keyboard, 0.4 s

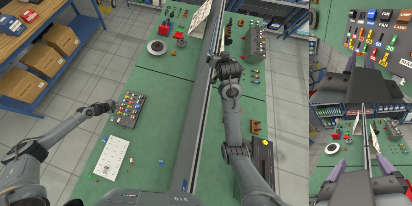R 343 462 450, 23 49 84, 97 -9 -22, 94. L -298 852 322, 41 77 49, -12 58 -80, 28. Base. Camera 973, 0 93 36, 100 0 0

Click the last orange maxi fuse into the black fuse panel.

L> d30 f1 w56 k13 q34 l15 x28
